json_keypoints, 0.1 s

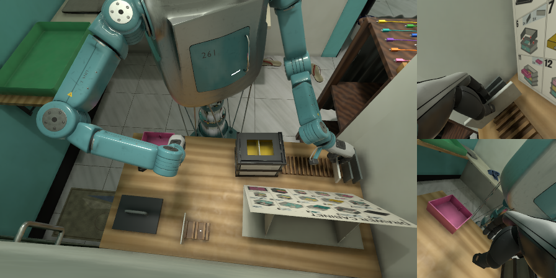R 276 -244 164, 0 0 -100, -90 44 0, 48, tips 15 15 124, 21 78 125, 4 78 125. L 517 297 86, 11 18 -98, -50 -84 -21, 2, tips 15 -38 124, 21 -55 125, 4 -55 125. Base. Camera 635 -239 878, -46 14 -88, 40 91 -6
{"right": {"points": [275.7, -243.5, 284.3, 305.9, -258.9, 164.4, 245.3, -228.9, 164.3], "thumb": [14.9, 15.3, 124.4], "index": [21.4, 77.9, 125.2], "middle": [3.7, 77.9, 125.3]}, "left": {"points": [503.7, 275.4, 203.2, 511.0, 288.0, 83.6, 522.2, 306.5, 88.2], "thumb": [15.2, -38.1, 123.8], "index": [20.7, -55.0, 125.3], "middle": [3.8, -55.5, 124.9]}, "base": [0.0, 0.0, 0.000]}

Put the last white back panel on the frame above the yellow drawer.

{"right": {"points": [275.7, -243.5, 284.3, 306.0, -258.9, 164.3, 245.2, -228.9, 164.2], "thumb": [14.9, 15.4, 124.4], "index": [21.3, 77.4, 125.5], "middle": [3.7, 77.5, 125.3]}, "left": {"points": [500.8, 255.4, 233.6, 506.5, 267.6, 113.9, 518.7, 283.0, 117.8], "thumb": [16.4, -52.7, 118.5], "index": [20.1, -45.4, 121.7], "middle": [4.1, -50.7, 122.6]}, "base": [0.1, 0.0, 0.000]}
